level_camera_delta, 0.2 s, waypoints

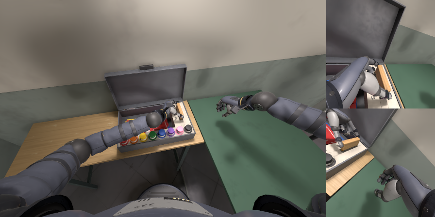R 318 528 386, 0 100 0, -36 0 93, 20, tips 15 29 124, 21 65 125, 4 64 125, -13 65 121, -28 66 109. L 94 564 432, 79 59 18, 22 0 -98, 60, tips 15 4 125, 15 -97 126, 6 -45 63, -10 -43 56, -22 -42 51. Base. Head 0 52. Camera 676, 0 79 62, 100 0 0

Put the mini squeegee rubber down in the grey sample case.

R500500500499500500501t500500500i500500500m500501500r500500501l500500500 L500504500500500500484t500477502i501521503m500501501r501501500l500500500 B500500500 E499500
